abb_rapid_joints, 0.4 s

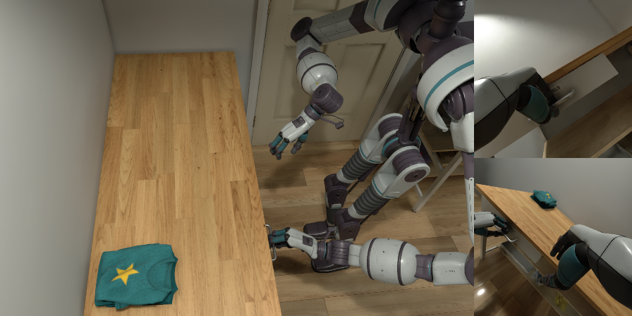R joints 41 43 -80 139 -1 -82 68, 384 -2 907, 13 4 -99, 93 33 13, 50, tips 22 23 153, 30 93 154, 6 93 154. L joints -11 45 -32 98 -117 -34 151, 462 274 718, 74 -19 -64, -62 17 -77, 0, tips 23 -46 152, 30 -67 152, 6 -61 152. Torso joints 565. Base. Camera 726 866 2019, -11 -60 -79, -99 11 5
T_ROB_R: MoveAbsJ [40.9,42.6,-79.8,139.2,-0.9,-82.2,67.9], vmax, fine, tool0;
T_ROB_R: g_MoveTo 50.2;
T_ROB_R: Set_thumb [21.6,22.5,153.3];
T_ROB_R: Set_index [29.6,92.9,154.5];
T_ROB_R: Set_middle [5.9,93.3,154.3];
T_ROB_L: MoveAbsJ [-10.8,45.3,-32.2,97.6,-116.8,-34.1,150.8], vmax, fine, tool0;
T_ROB_L: g_MoveTo 0.0;
T_ROB_L: Set_thumb [22.6,-45.7,152.4];
T_ROB_L: Set_index [29.8,-66.6,152.3];
T_ROB_L: Set_middle [5.9,-60.7,152.1];
Set_torso [565.0];
Set_base [0.0,0.0,0.0];

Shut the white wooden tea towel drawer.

T_ROB_R: MoveAbsJ [40.8,42.7,-79.9,139.1,-0.9,-82.0,67.9], vmax, fine, tool0;
T_ROB_R: g_MoveTo 50.3;
T_ROB_R: Set_thumb [21.8,22.4,153.3];
T_ROB_R: Set_index [29.6,92.4,154.4];
T_ROB_R: Set_middle [6.0,92.8,154.2];
T_ROB_L: MoveAbsJ [-10.4,45.2,-32.0,97.8,-116.5,-33.5,150.6], vmax, fine, tool0;
T_ROB_L: Set_thumb [23.6,-61.5,147.5];
T_ROB_L: Set_index [29.7,-63.3,151.3];
T_ROB_L: Set_middle [5.7,-60.8,151.4];
Set_base [0.0,0.1,0.0];
